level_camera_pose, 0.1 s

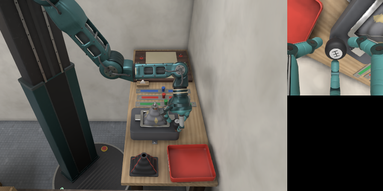R 141 772 674, 0 100 0, -9 0 100, 56, tips 0 -36 152, 31 18 153, -31 18 152. Base. Camera 883, -1 67 74, 100 1 0
R535693418500600500491500600056t500500500i500500500m500500500 B500500500

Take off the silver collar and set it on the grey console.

R534686419507600499487502599046t500505500i495497500m504498500
